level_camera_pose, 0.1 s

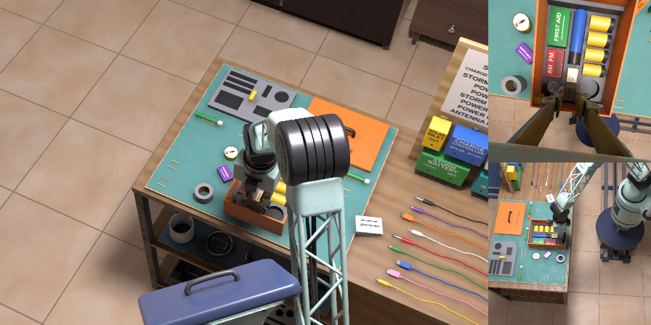R 97 1733 979, 0 100 0, 91 0 -40, 29. Base. Camera 2612, 3 84 54, 100 -4 0
R524933495500600500591500460029 B500500500

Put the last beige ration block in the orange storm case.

R524935495500600500591500460021
